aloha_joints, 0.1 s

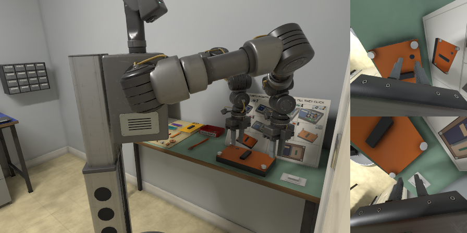R joints 105 5 -127 86 -55 18 -112, 563 -93 889, 0 0 -100, 97 23 0, 30. L joints 98 10 -113 104 -67 2 109, 476 85 871, 0 0 -100, 96 28 0, 31. Torso joints 721. Base. Camera 83 -805 1299, 11 95 -30, 99 -13 -4
[1.706, 0.183, -1.969, 1.808, -1.176, 0.043, 1.894, 0.28, 1.839, 0.083, -2.221, 1.495, -0.963, 0.308, -1.956, 0.27, 0.721, 0.000, 0.000, 0.000]

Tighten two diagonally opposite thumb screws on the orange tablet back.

[1.682, 0.263, -1.940, 1.868, -1.213, 0.003, 2.303, 0.28, 1.827, 0.118, -2.213, 1.642, -0.946, 0.208, -2.280, 0.27, 0.721, 0.000, 0.000, 0.000]
